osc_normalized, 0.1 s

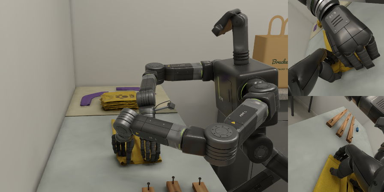R 446 168 22, 0 2 -100, -3 100 2, 36, tips 15 21 124, 21 72 125, 4 72 125, -13 73 122, -28 75 109. L 548 173 21, 0 -2 -100, -7 100 -2, 36, tips 15 -21 124, 21 -72 126, 4 -73 125, -13 -73 122, -28 -75 109. Base. Camera 607 1147 587, -12 -94 -31, -99 12 1

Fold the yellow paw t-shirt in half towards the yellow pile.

[0.002, -0.002, -0.005, 0.000, 0.000, 0.000, 0.25, 0.000, 0.000, 0.000, 0.000, 0.000, 0.000, 0.000, 0.000, 0.000, 0.000, 0.000, 0.000, 0.000, 0.000, 0.000, -0.002, 0.000, -0.007, 0.000, 0.000, 0.000, 0.24, 0.000, 0.000, 0.000, 0.000, 0.000, 0.000, 0.000, 0.000, 0.000, 0.000, 0.000, 0.000, 0.000, 0.000, 0.000, 0.000, 0.000, 0.000]
